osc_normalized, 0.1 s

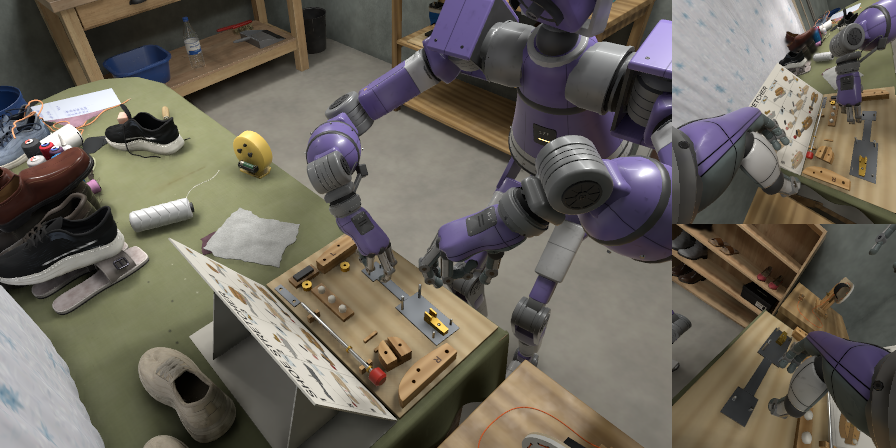R 479 -133 820, 0 0 -100, 14 99 0, 50, tips 15 17 124, 24 81 125, 6 82 125, -10 40 65. L 566 108 1039, 0 0 -100, -60 80 0, 52, tips 15 -13 124, 24 -79 126, 6 -80 125, -10 -40 66. Base. Camera 1008 325 1595, -50 -53 -68, -67 74 -8

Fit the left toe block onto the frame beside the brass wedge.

[-0.006, -0.147, 0.002, -0.002, 0.008, 0.017, 0.15, 0.005, 0.053, -0.007, -0.003, -0.024, -0.002, 0.000, -0.030, -0.002, -0.003, -0.001, -0.009, 0.000, 0.007, -0.150, 0.001, 0.001, -0.210, 0.35, 0.000, 0.000, 0.000, 0.000, 0.000, 0.000, 0.000, 0.000, 0.000, 0.000, 0.000, 0.000, 0.000, 0.000, 0.000]
